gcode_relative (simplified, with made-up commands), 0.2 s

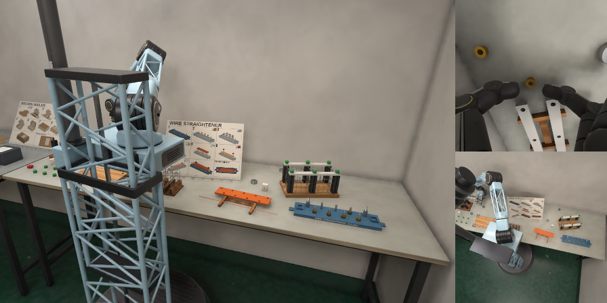R 528 599 31, 0 1 -100, -100 8 0, 34, tips 0 -30 158, 30 124 157, 0 27 160, -30 125 157. Base. Camera -694 -687 653, 85 38 -36, 41 -91 2

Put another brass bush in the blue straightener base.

G91 G1 X-1.3 Y0.8 Z-12.4 A0.0 B0.0 C0.0 S24.7
M100 (thumb) 0.0 5.8 -0.4
M100 (middle) 0.0 -5.1 0.1
